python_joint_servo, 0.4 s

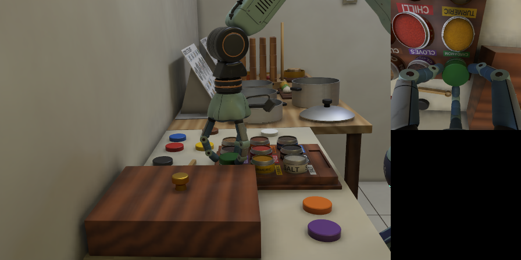R joints -25 26 101 -6 43 -41, 429 214 64, 0 1 -100, 34 94 1, 52, tips 0 -35 145, 29 18 145, -29 16 145. Torso joints 193. Base. Camera 299 1046 367, 23 -93 -27, -97 -23 -6
arm.servo_j([-0.443, 0.449, 1.771, -0.108, 0.752, -0.713])
arm.gripper.move(0.052)
arm.move_thumb(0.000, -0.035, 0.145)
arm.move_index(0.029, 0.018, 0.145)
arm.move_middle(-0.029, 0.016, 0.145)
torso.move(0.193)
base.move(0.000, 0.000, 0.000)

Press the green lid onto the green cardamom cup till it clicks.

arm.servo_j([-0.448, 0.437, 1.771, -0.109, 0.764, -0.708])
arm.gripper.move(0.063)
arm.move_thumb(0.000, -0.041, 0.146)
arm.move_index(0.036, 0.021, 0.146)
arm.move_middle(-0.035, 0.020, 0.146)
